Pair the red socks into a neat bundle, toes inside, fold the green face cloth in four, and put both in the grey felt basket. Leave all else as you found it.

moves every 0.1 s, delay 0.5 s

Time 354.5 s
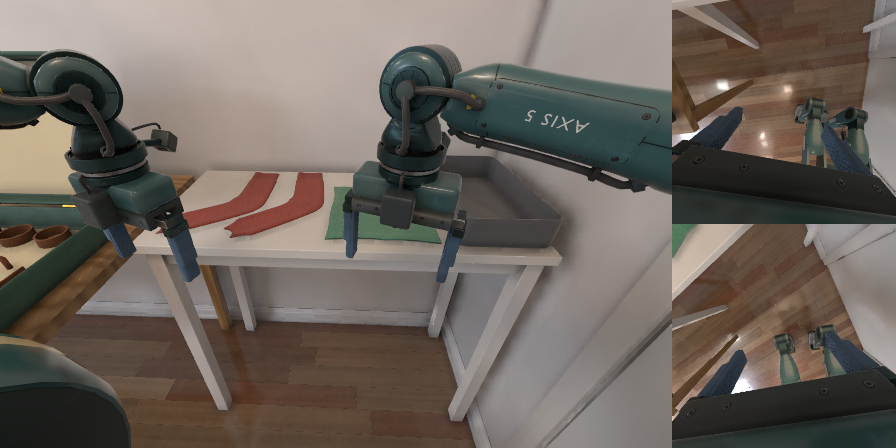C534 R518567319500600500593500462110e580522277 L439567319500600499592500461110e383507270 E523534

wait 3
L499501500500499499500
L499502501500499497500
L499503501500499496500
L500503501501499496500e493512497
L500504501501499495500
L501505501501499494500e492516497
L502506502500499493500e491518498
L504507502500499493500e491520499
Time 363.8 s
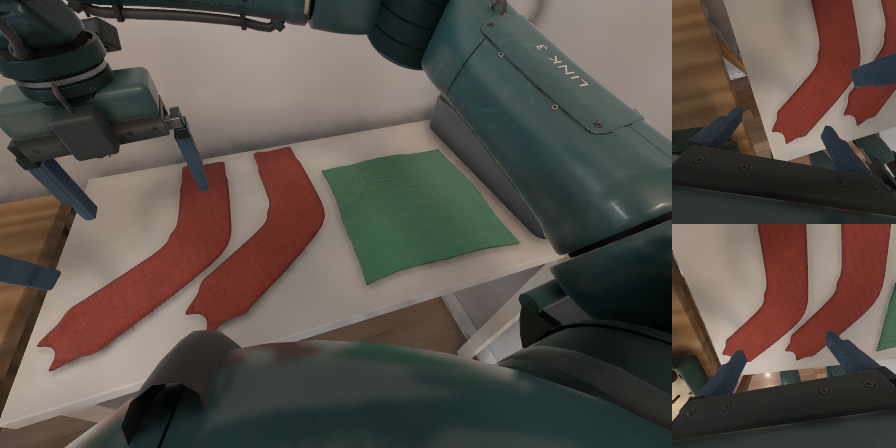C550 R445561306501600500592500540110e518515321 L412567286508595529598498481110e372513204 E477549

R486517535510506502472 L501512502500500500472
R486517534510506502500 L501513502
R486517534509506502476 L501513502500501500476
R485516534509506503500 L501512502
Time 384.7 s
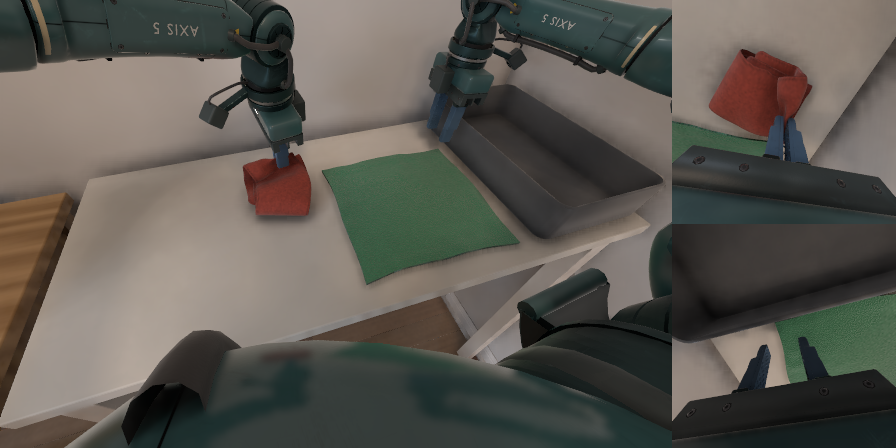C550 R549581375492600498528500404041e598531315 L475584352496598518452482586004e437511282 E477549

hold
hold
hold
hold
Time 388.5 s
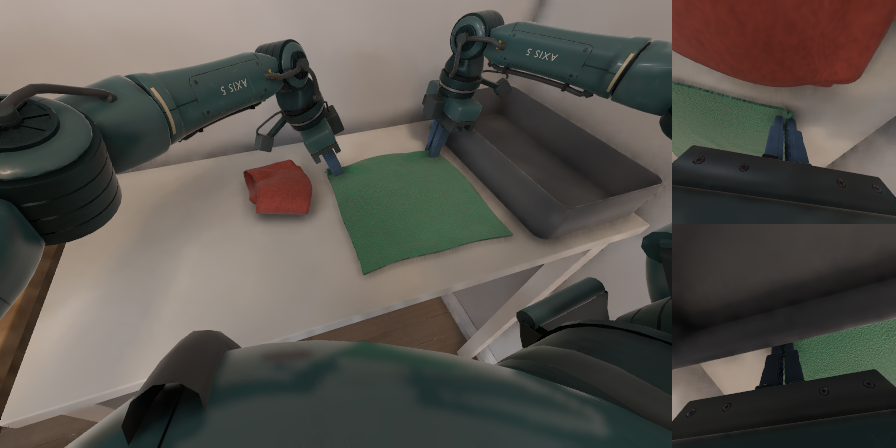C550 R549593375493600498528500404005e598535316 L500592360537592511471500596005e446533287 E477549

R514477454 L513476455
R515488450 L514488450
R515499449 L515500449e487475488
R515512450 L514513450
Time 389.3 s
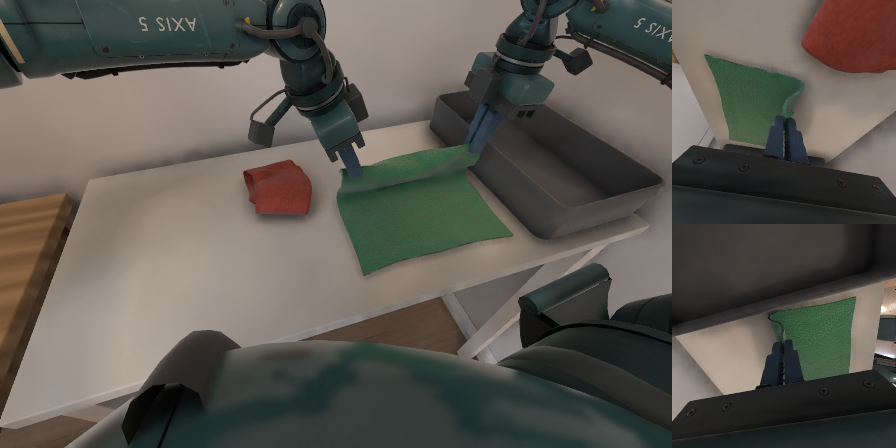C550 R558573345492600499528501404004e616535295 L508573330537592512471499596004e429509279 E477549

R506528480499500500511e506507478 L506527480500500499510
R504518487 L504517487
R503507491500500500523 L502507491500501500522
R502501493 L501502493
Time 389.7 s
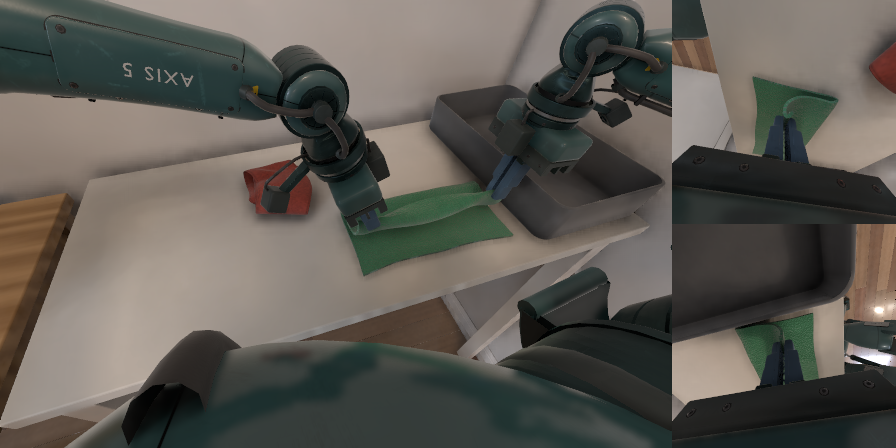C550 R563584327492600498528501404004e624540279 L513584312537592511471500596004e430505278 E477549

R502500494 L501502494
hold
hold
hold
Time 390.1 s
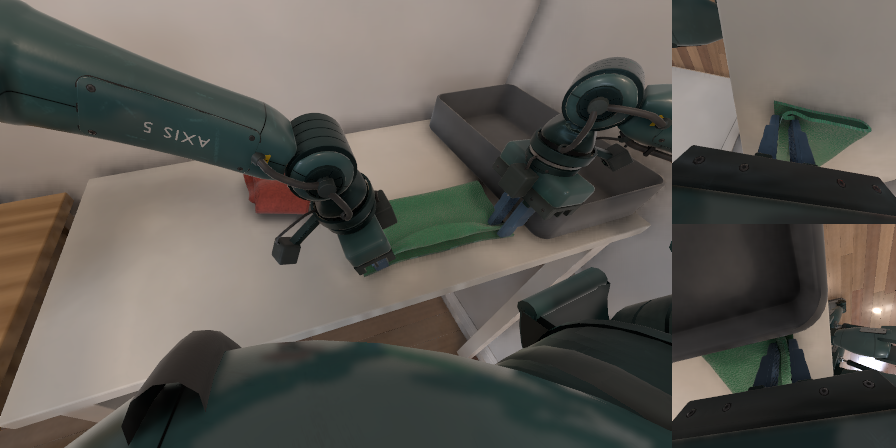C550 R565591321492600498528500404024e626541272 L515591306537592512471500596023e433504278 E477549

R502497493 L502497493e504492497
R502490487499501500500 L502490486e503486493
R494474486500510499500 L493474482500500501500e491479486
R482463490500520498503 L480462483501499502503e476475480
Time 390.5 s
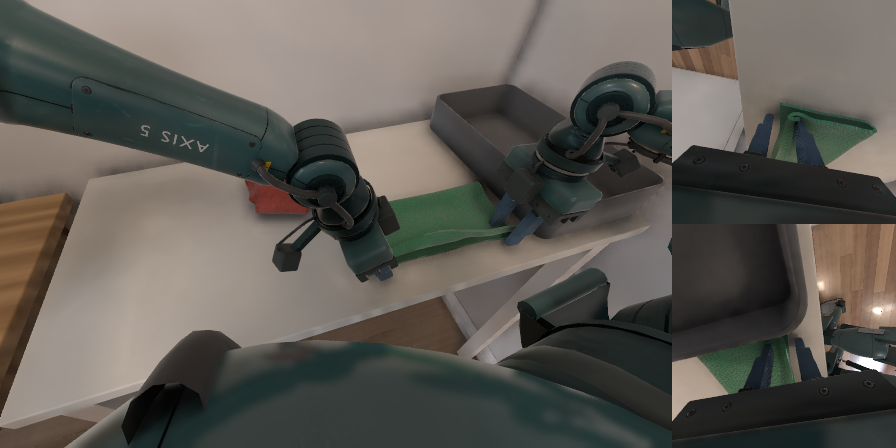C550 R566591319492600498528501404031e626542270 L516591304537592512471499596030e433504278 E477549

R469472495500528498500 L465468486502499503500e467478477
R460489500500531498506 L455482488501500504500e462485476
R455499504500533498500 L449491490501501504500
R454501504500533498500 L447493490501500504504
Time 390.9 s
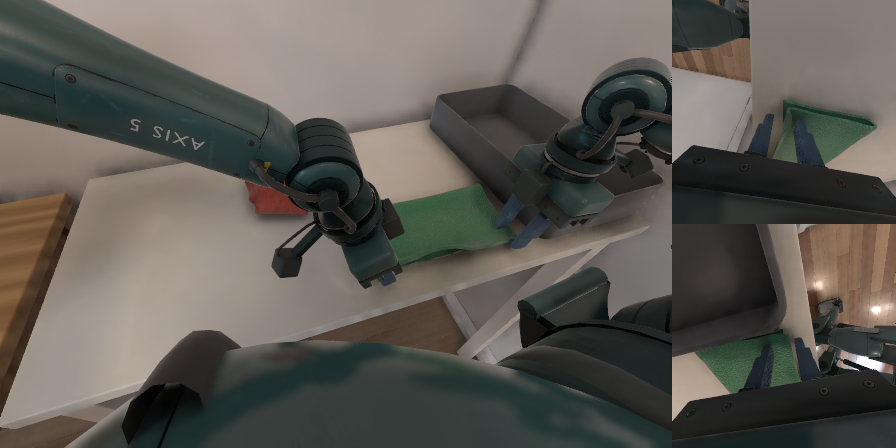C550 R565586315492600498523500403031e626542268 L515585299537592511472499596029e432498275 E477549

R454502503500533498500 L446493490502500504500
R454503504500533498505 L447493490502500504500
R454503504500533498500e458484550 L447493490501500505500
R455503503500533499500e455484543 L447494489501500505503
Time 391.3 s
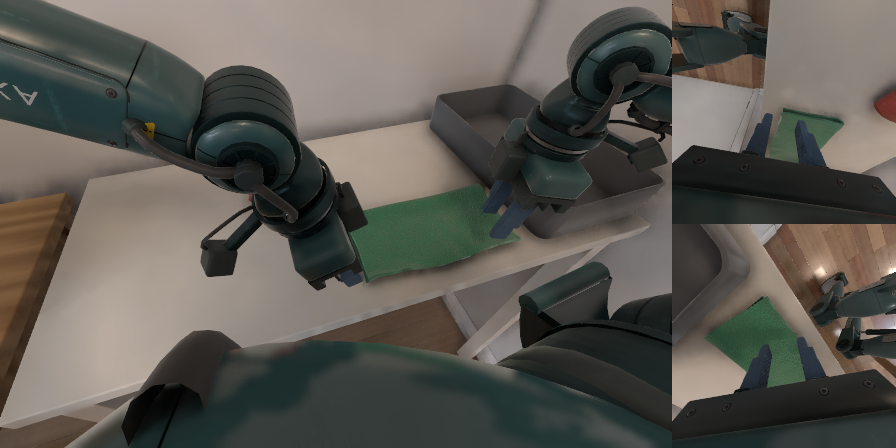C550 R550579314496600502480501402037e621537285 L498576293532594514471495596032e417491264 E477549

R456503502500534499500 L448494489502500504500
R457505501500533498500 L450496489502500504500e467509458
R462507501500528498500 L456497490501500504500
R469507501501523499503 L464498490500500504500
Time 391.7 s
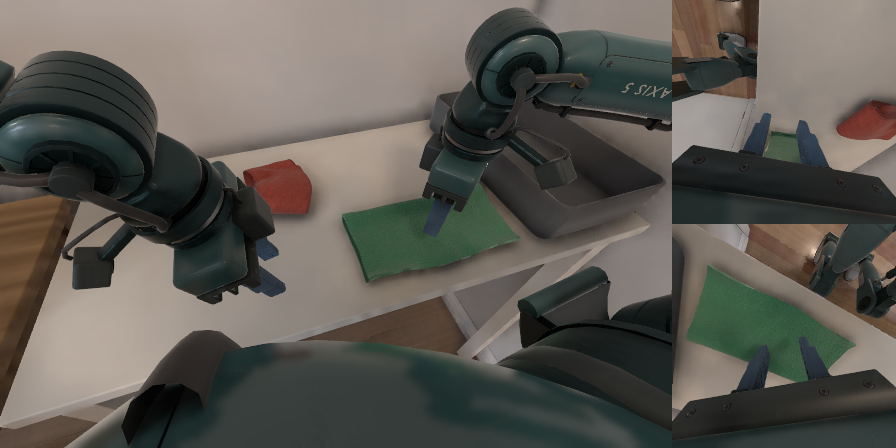C550 R531580316501600503438503422042e606531308 L476573289527595517472491595036e399491250 E477549

R480505500501515500500 L477499493
R490503500500508500500 L488500497
L496500500500500501500
hold
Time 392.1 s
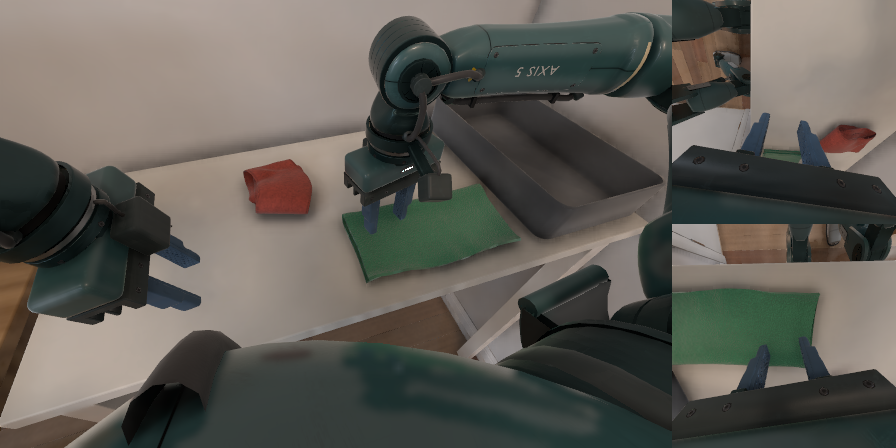C550 R514582316505600502410506457042e586527323 L456571284523595519472487595039e385495233 E477549

hold
L500500500
hold
hold
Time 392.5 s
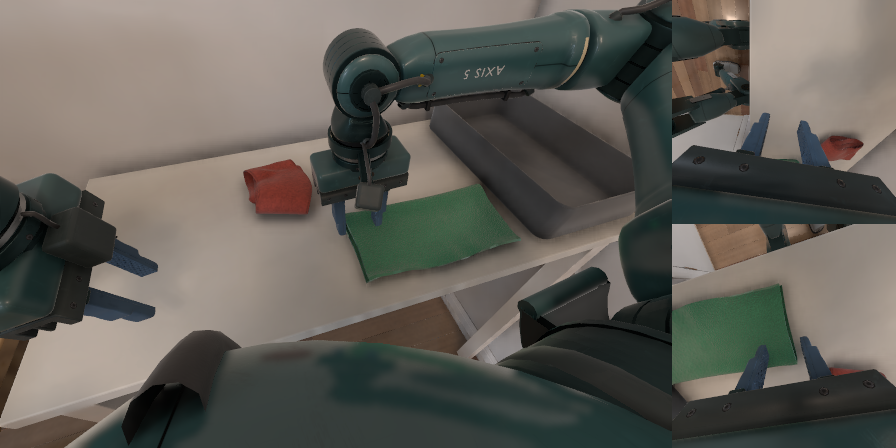C550 R508584316506600501404506472045e579526326 L449571282521596519473487595039e381498227 E477549

R501506495
R504516487501498499500
R505523485
R503523491
R501517497
R500510499
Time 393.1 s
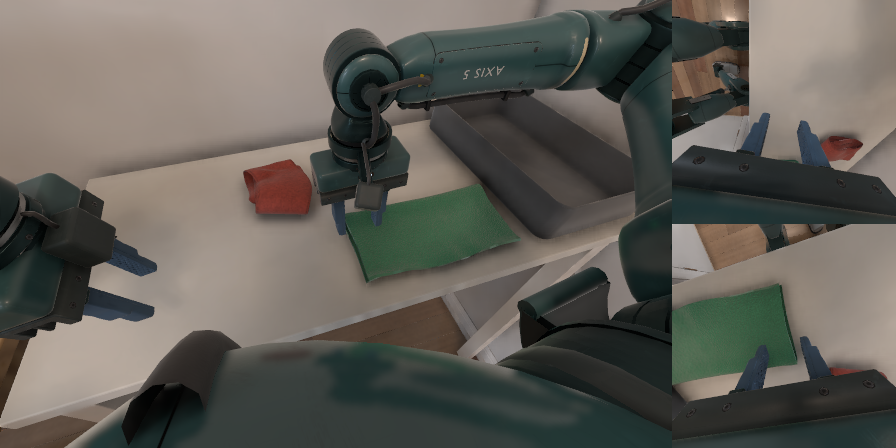C550 R508585315506600502404506471045e579527326 L449571282520596519473487595039e381498227 E477549

hold
R500505499
R500503499499500501484
R499503499
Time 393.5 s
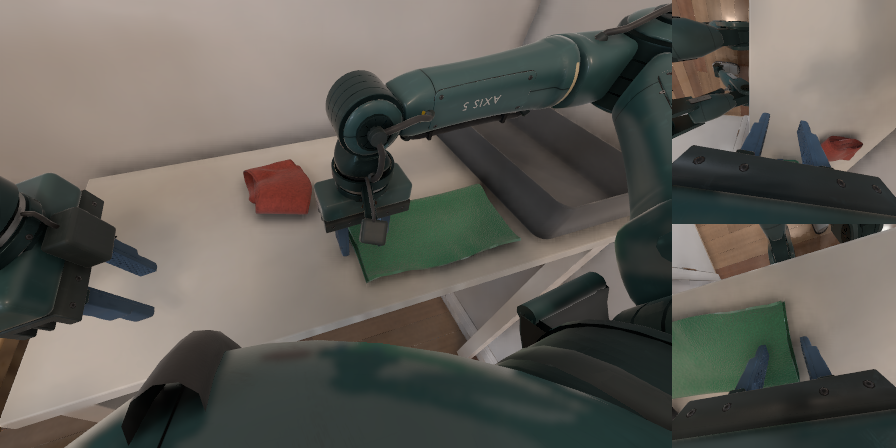C550 R510593311507600503405507470045e579531326 L449571282520596519473487595039e381497227 E477549

R499503499499500501470
R498503498
R498503498499500501460
R497503499499500501460
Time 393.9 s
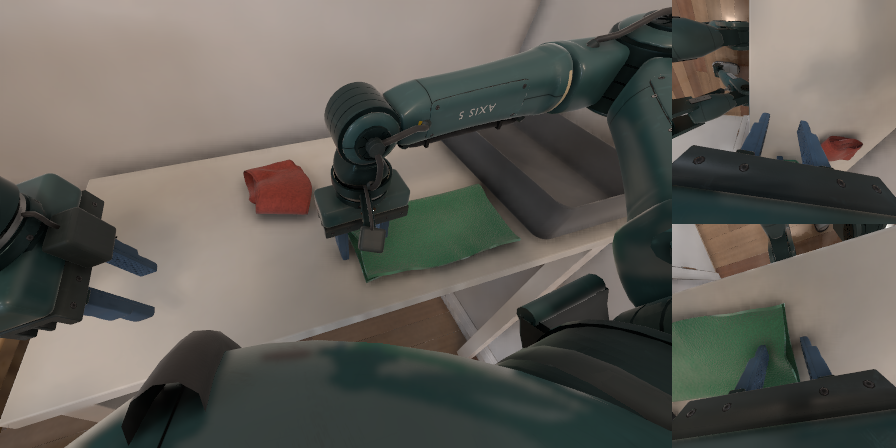C550 R509593311507600503405508470045e578531326 L449571282520596519473487595039e381498227 E477549

R498503499
R498503499
hold
hold
hold
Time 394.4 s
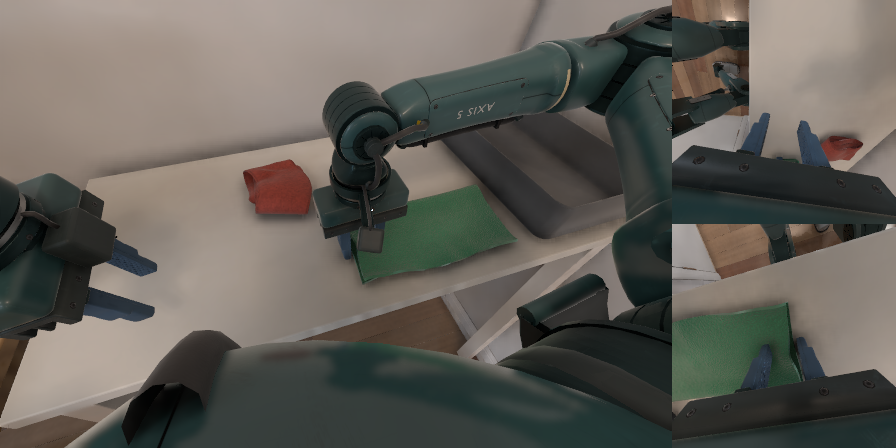C550 R509593311508600503405508470027e578530327 L449571282520596519473487595039e381498227 E477549

hold
R507487502499500502500
R515470504
R524462507499500502500
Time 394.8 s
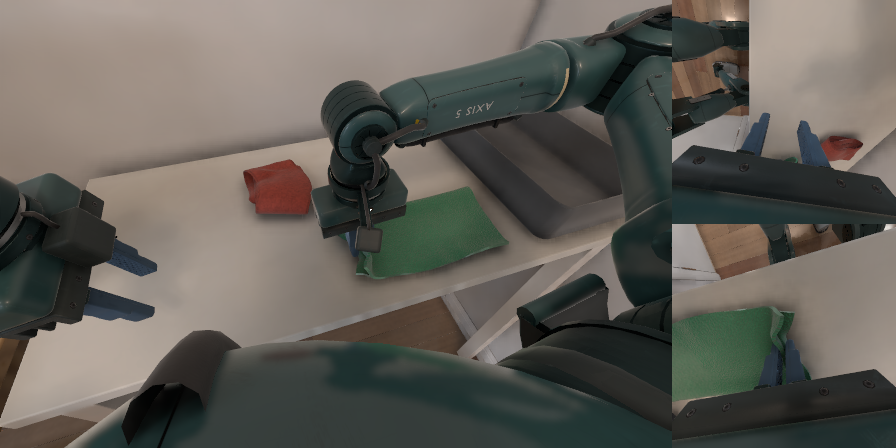C550 R509592311507600503405508470007e577530327 L449571282520596519473487595039e381498227 E477549

R530463509498499502500
R538469512
R544476513499500501500
R548487515
R549497516500500501500
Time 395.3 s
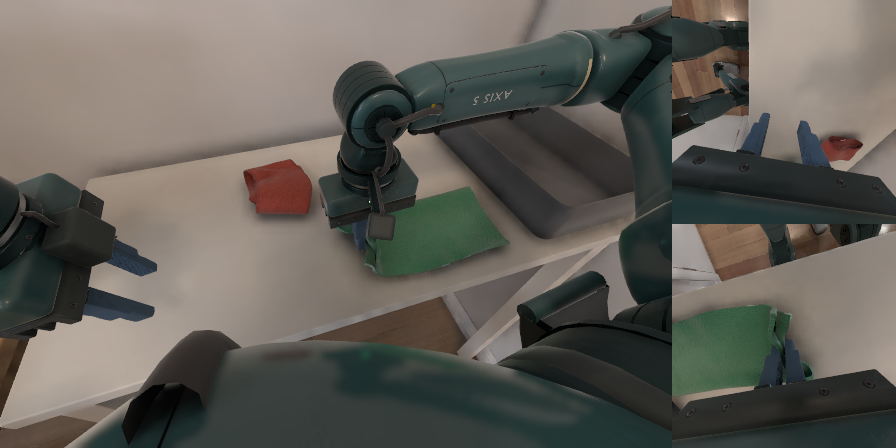C550 R513584312505600502405506469006e586527323 L449571282520596519473487595039e381498227 E477549

R549509516500500502500
R547519514
R543526513499500501500
R536529511
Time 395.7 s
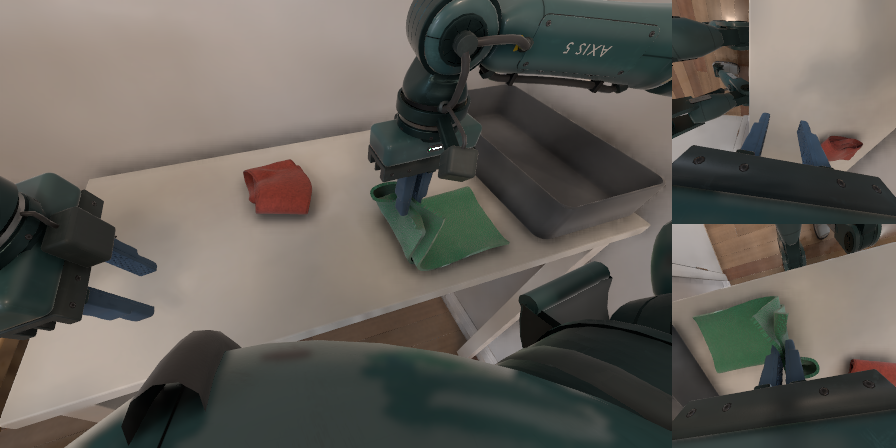C550 R529573317503600500405503469006e604529310 L449571282520596519473487595039e381498227 E477549

R528529509500500501500
R520526507501500501510
R513516504
R509506503500501500523
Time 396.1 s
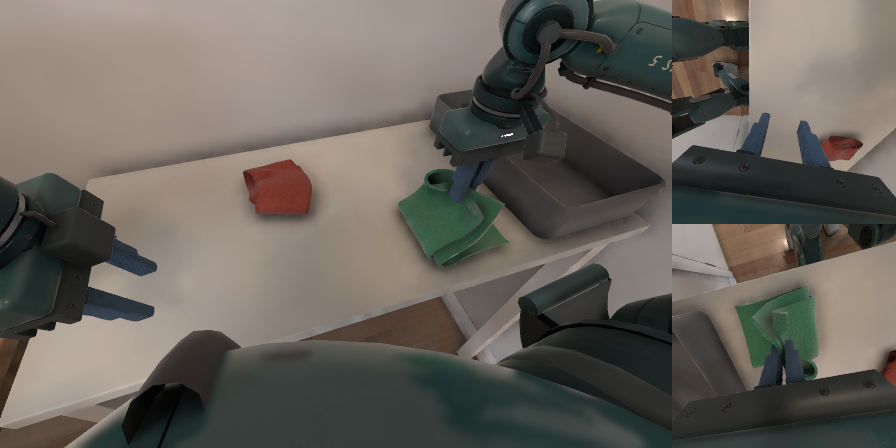C550 R551579325500600499405500469006e618536292 L449571282520596519473487595039e381498227 E477549

R507501503
R506500502
R504500501
hold
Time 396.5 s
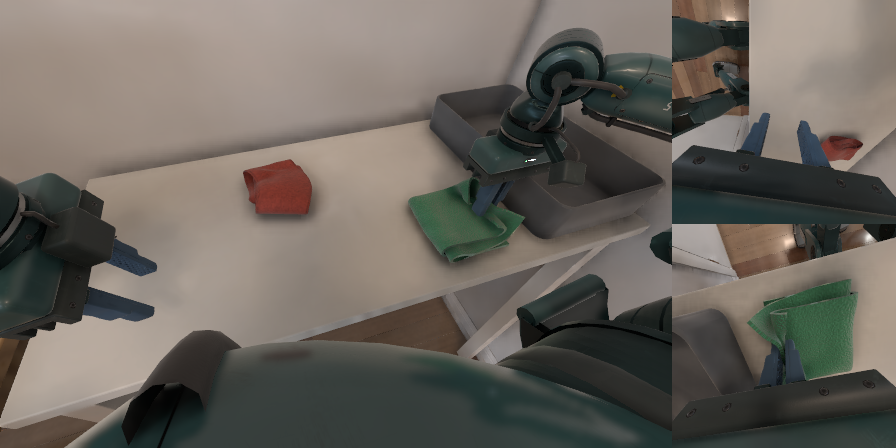C550 R560589327499600499405499469017e622538284 L449571282520596519473487595039e381498227 E477549

hold
hold
R495476498500500499500
R487456496500500498510
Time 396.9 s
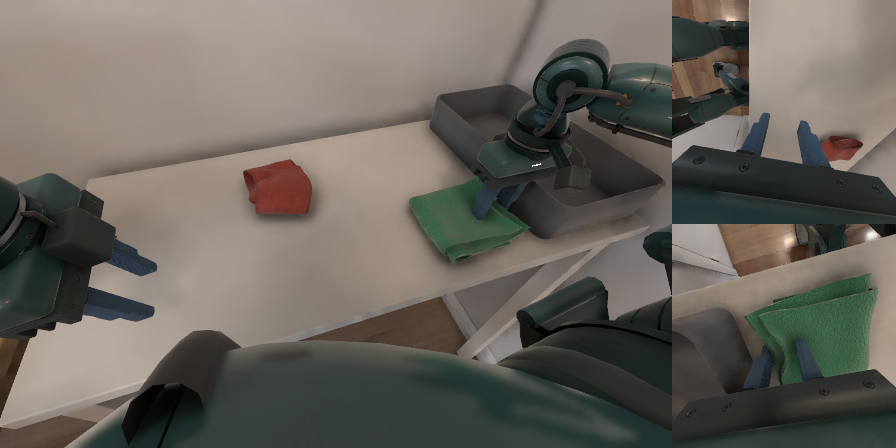C550 R563589328499600499405499469032e623538282 L449571282520596519473487595039e381497227 E477549

R467464490501499496500
R450487484502500495513
R446505483502500494500e470486548
R454512485501500495500e469487543
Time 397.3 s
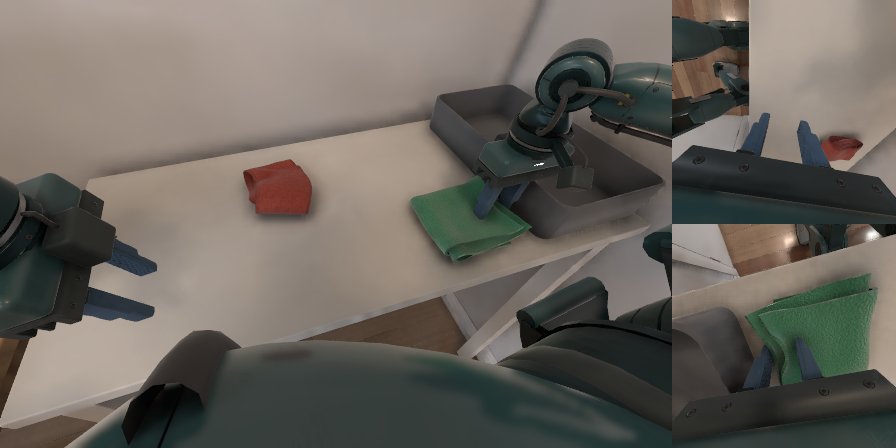C550 R562586328499600499405499470032e622538283 L449571282520596519473487595039e381497227 E477549

R470510491501500497500e478491528
R485507495
R495503498
hold
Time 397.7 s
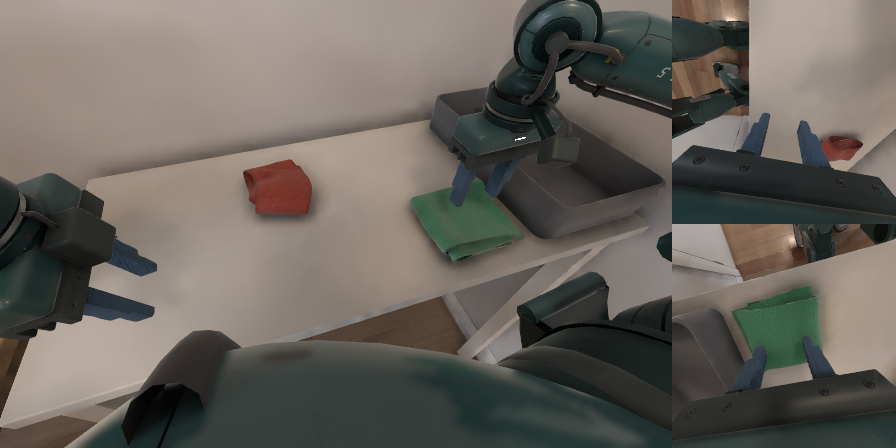C550 R543579322507600502405508469050e613534300 L449571282520596519473487595039e381497227 E477549

hold
hold
R501507501
R503521503500501500500
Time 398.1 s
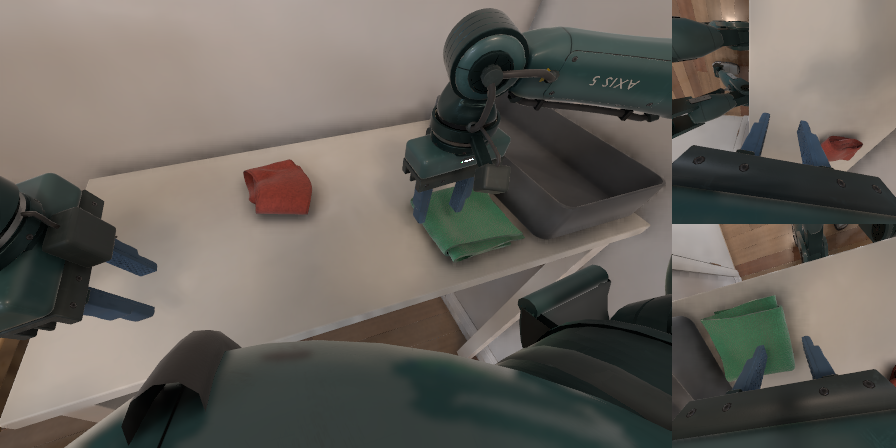C550 R537581320509600503405509469050e607532308 L449571282520596519473487595039e381497227 E477549

R504528504
R504526502
R502518501
R501510500
R501505500
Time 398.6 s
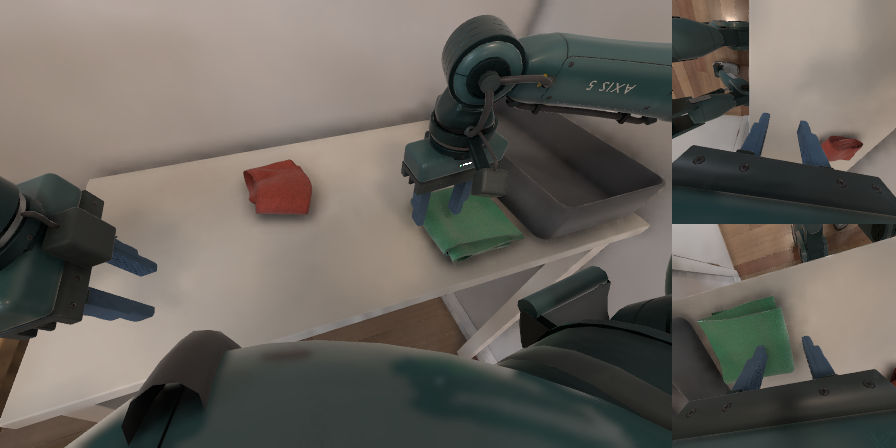C550 R538587321509600503405509470050e607533307 L449571282520596519473487595039e381497227 E477549

R501504500
R502503500499500500488
R504503501
R504502501499500501480
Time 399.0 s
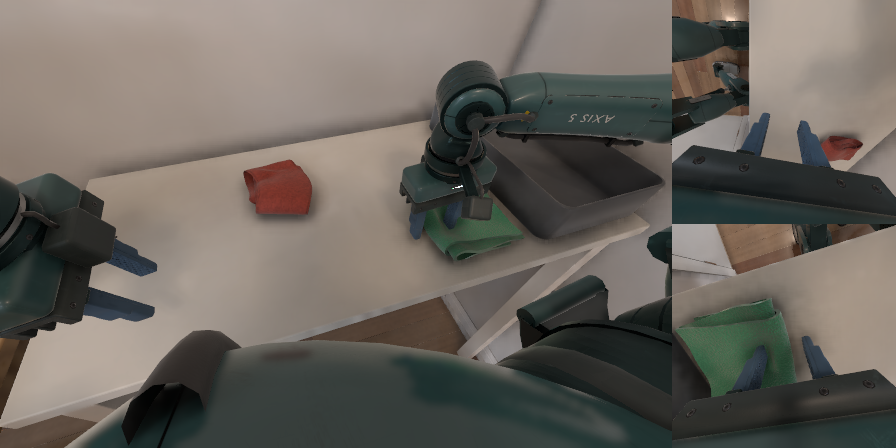C550 R538592321509600503405509470050e608535307 L449571282520596519473486595039e381498228 E477549

R504502501
R504503501499500502490
R505503502499500501490
R505503501499500501490
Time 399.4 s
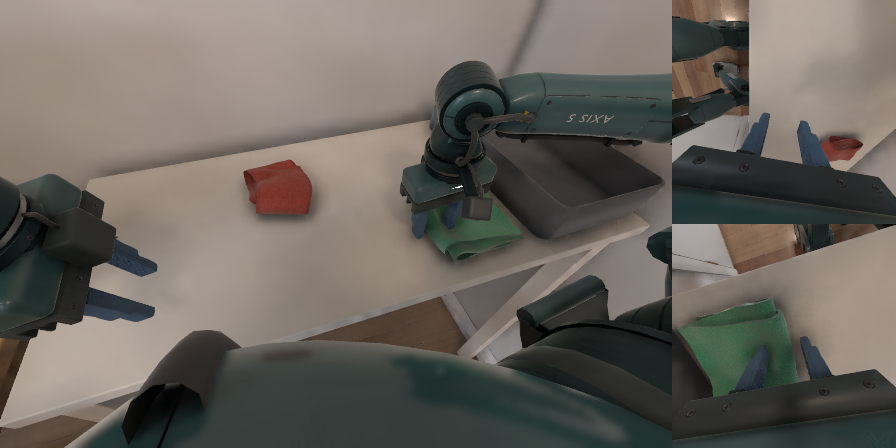C550 R539592321510599503405511470038e608535307 L449571282520596519473487595039e381498227 E477549

R506503502500500500491
R505503501500500500493
R503503501500500500494
R502503501499500500495
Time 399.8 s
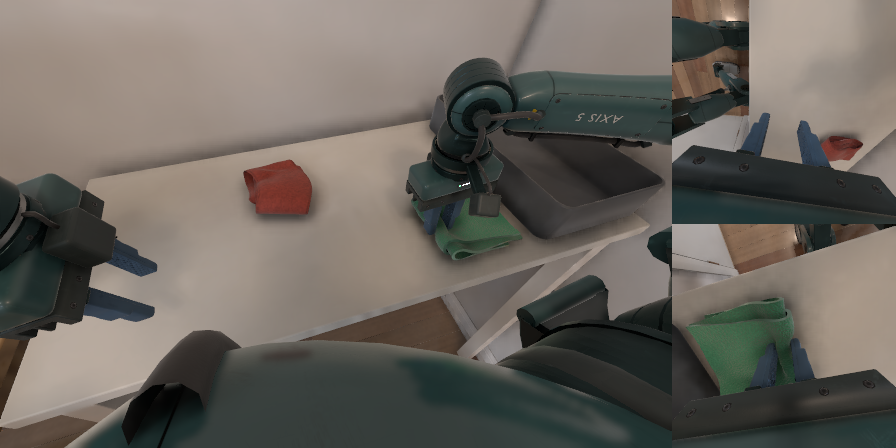C550 R541591322509600503405510470014e610535304 L449571282520596519473487595039e381498227 E477549

R502503500499501500495
R501503500500501500495
R501503500
hold
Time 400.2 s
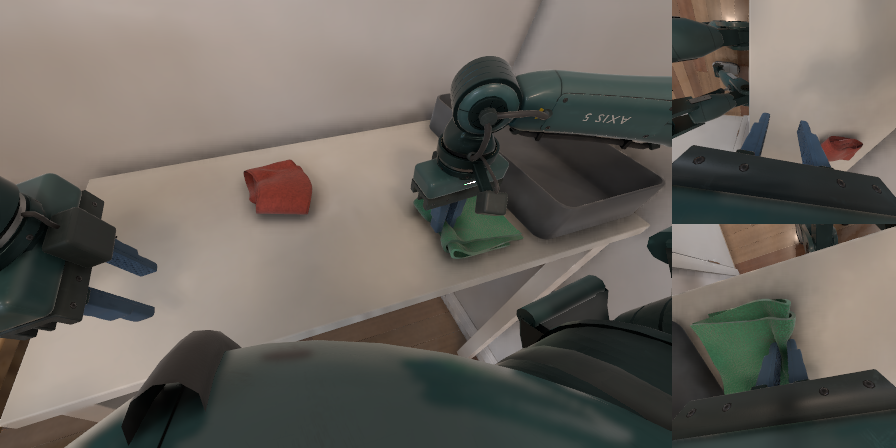C550 R543591322509600503405509470011e611536303 L449571282520596519473487595039e381498227 E477549

hold
R507486502500496500500
R512468503501492500500
R514458504501490500500
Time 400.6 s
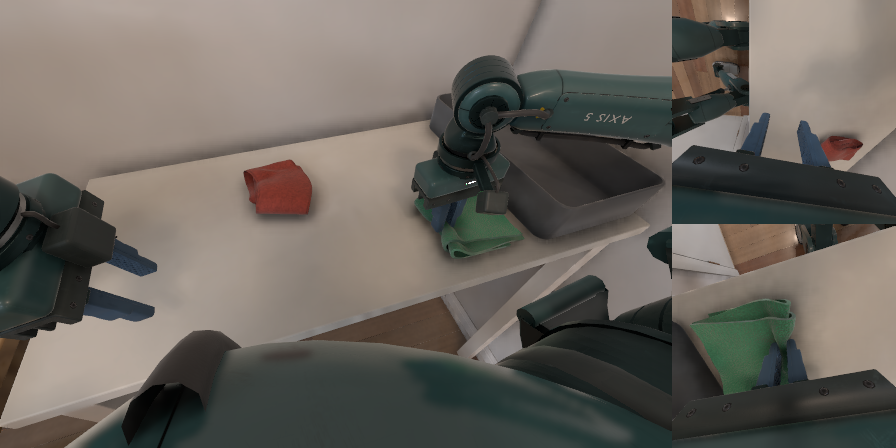C550 R543591322509600503405509470010e611536303 L449571282520596519473487595039e381498227 E477549

R513456503501489499500
R512458505501488499500
R512460505502487499500
R511463506502485498500
R510466506502483498500
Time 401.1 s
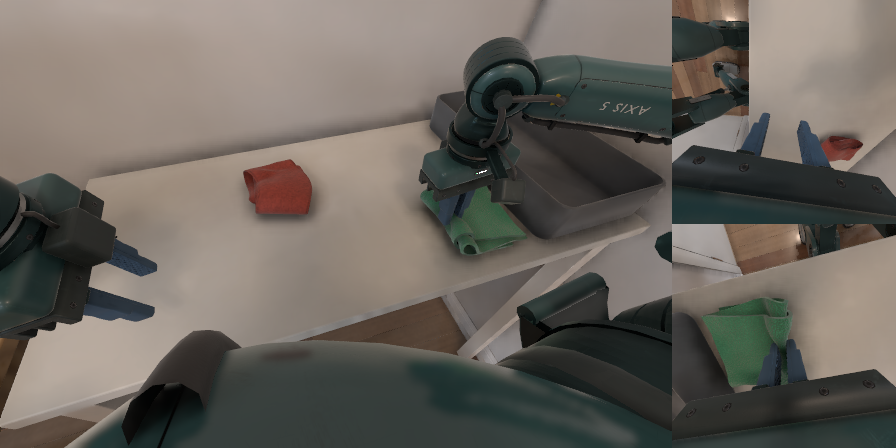C550 R546582323508600504407509464010e614534299 L449571282520596519473487595039e381498227 E477549

R508470507502483498500
R507473507502485499500e499491499
R507474507502485499500e501487496
R508474508502484499500e502486494
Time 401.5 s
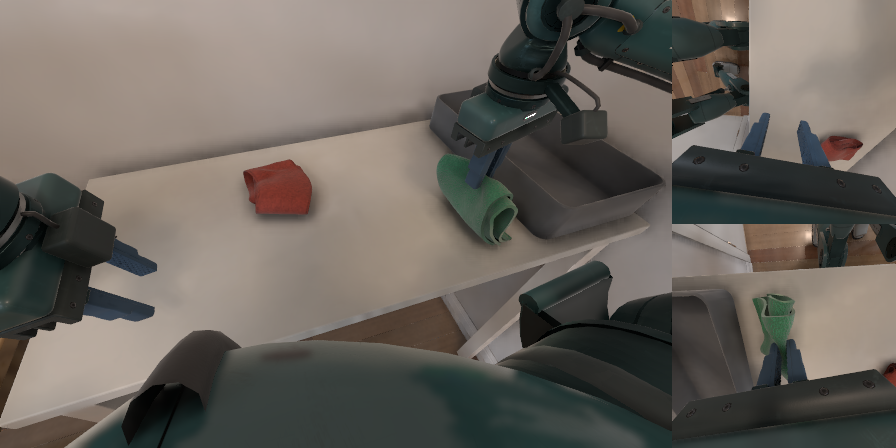C550 R551563326508599509417512445010e615532298 L449571282520596519473487595039e381497227 E477549

R509475510503483498500e502485493
R511478512503482498500e502488493
R513480516503482499500e503493493
R516485520503482499500e503499495
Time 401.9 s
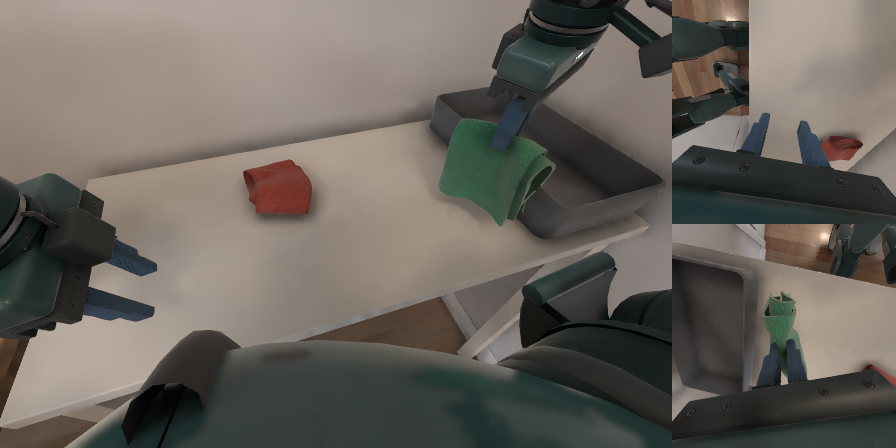C550 R554552328507599513430514430010e615528297 L449571282520596519473487595039e381497227 E477549

R518489524503481498500
R520495527503481498500
R522500530503481498500
R523504532503481498500
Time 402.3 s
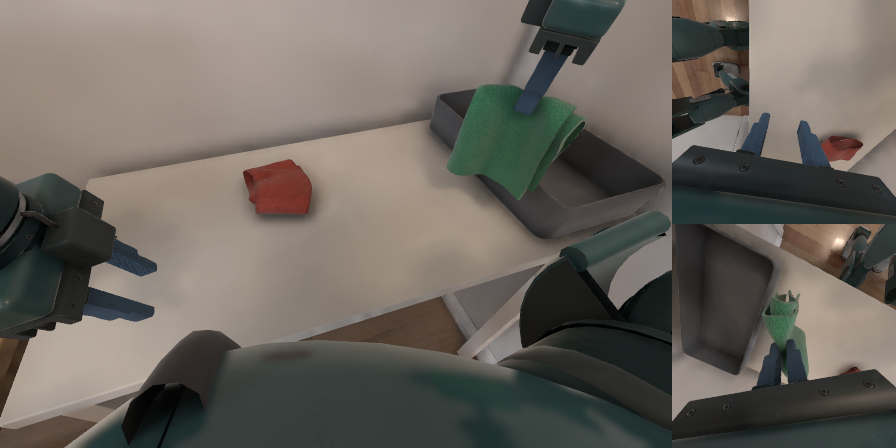C550 R558542333506598518450518415010e616524294 L449571282520596519473487595039e381498227 E477549

R523505533503481499500
R524505533504481499500
R524505532504481498500
R524505532504481498500
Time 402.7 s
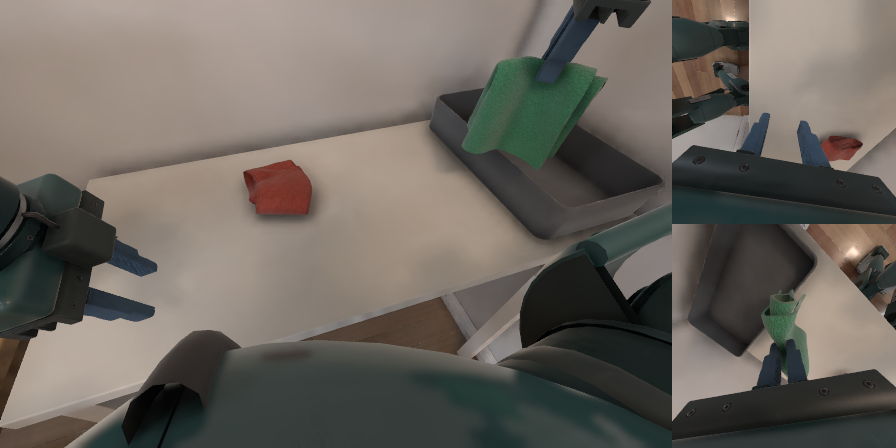C550 R567539345501597522478522405010e616526293 L449571282520596519473487595039e381498227 E477549

R522505531503482498500
R519504527503485499500
R514503521502488499500
R509501514502492499500
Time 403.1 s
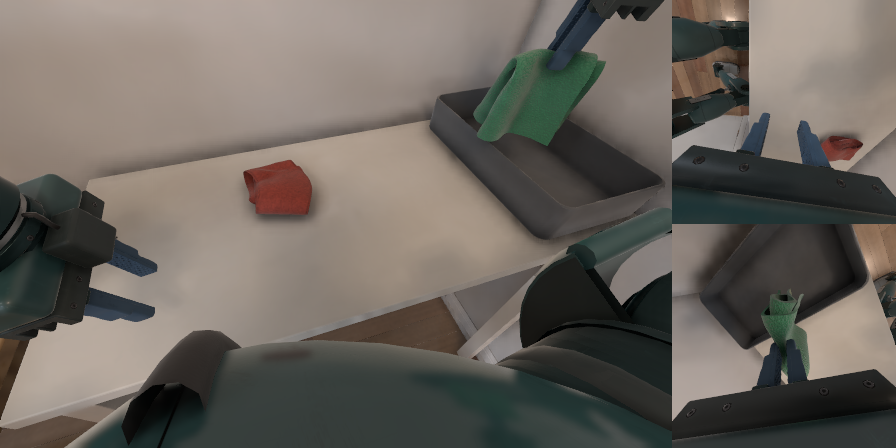C550 R576541357496597525501525403010e617528293 L449571282520596519473487595039e381498227 E477549

R505501508501495499500
hold
hold
hold
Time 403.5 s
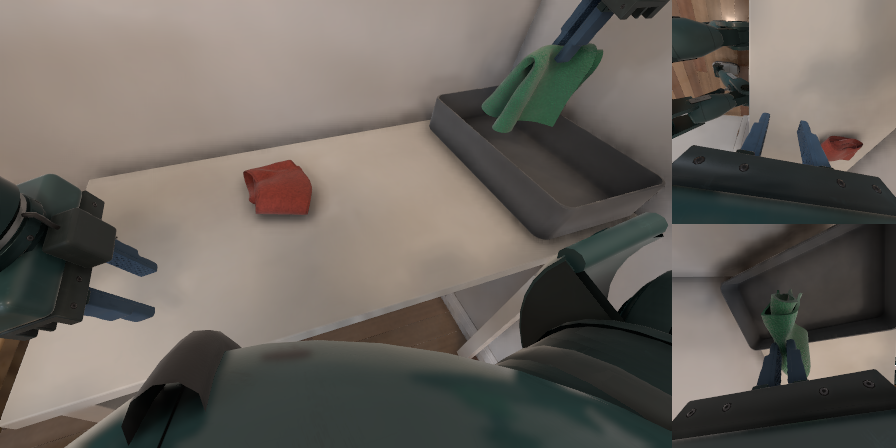C550 R585543370492596527524528407009e616527295 L449571282520596519473487595039e381498227 E477549

hold
hold
hold
hold
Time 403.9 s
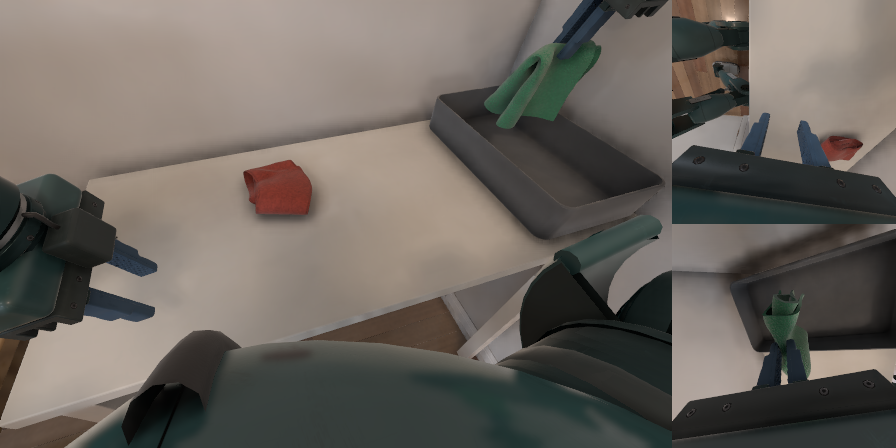C550 R587543373491596527530529409009e615527296 L449571282520596519473487595039e381498227 E477549

hold
hold
hold
hold
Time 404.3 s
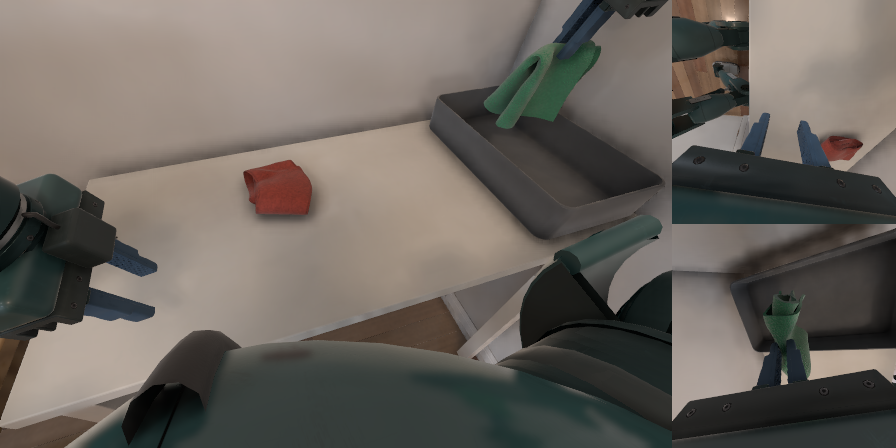C550 R587543373491596528530529409009e615527296 L449571282520596519473487595039e381498227 E477549

hold
hold
R499503500
R499522501501499500500
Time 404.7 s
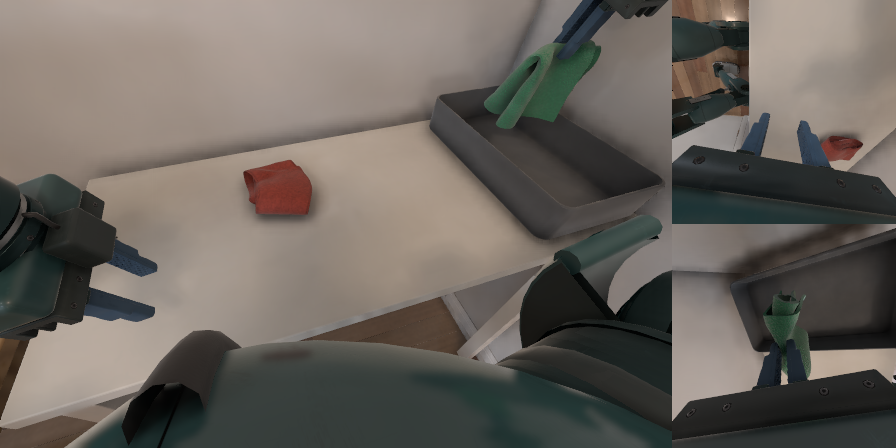C550 R587543372491596528530529409009e615527296 L449571282520596519473487595039e381498227 E477549

R499542502
R501552496
R503549488
R507543477e513530473
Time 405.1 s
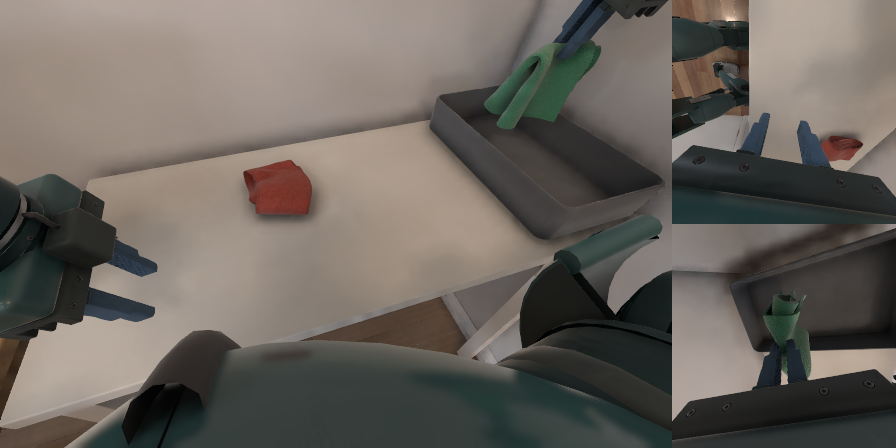C550 R586543372491596528530529409009e615527296 L449571282520596519473487595039e381498227 E477549

R511538470e512535469
R513533466e509537469
R512530465498499500500e506534469
R512527465496499499500e504528470
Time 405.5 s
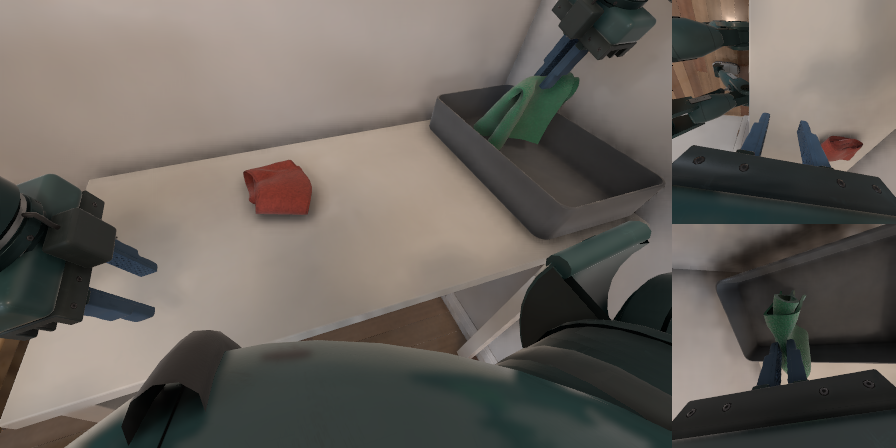C550 R586560371491596528531530410009e619535290 L449571282520596519473487595039e381498227 E477549

R512523465494500498500e502523473
R513520465494500498500e500519475
R512519467494500498510e501513474
R509512478496500499506
